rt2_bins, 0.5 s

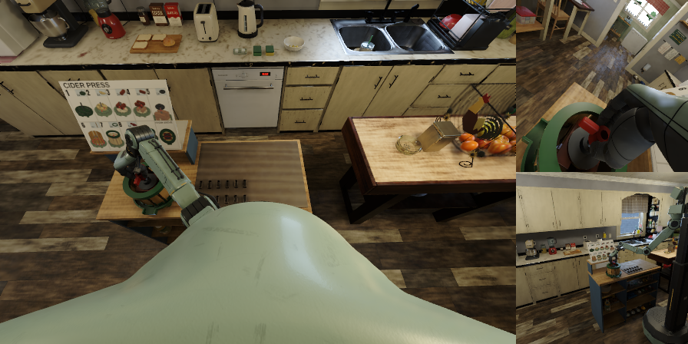R 486 528 1013, 0 -1 -100, -1 100 -1, 24, tips 20 35 148, 27 78 150, 5 79 150, -16 73 146. Base. Camera 97 3 1743, 50 1 -87, 3 -100 0

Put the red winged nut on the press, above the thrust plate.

0 128 127 124 128 123 128 233 128 128 128 128 128 128 128 128 128 128 128 128 128 128 128
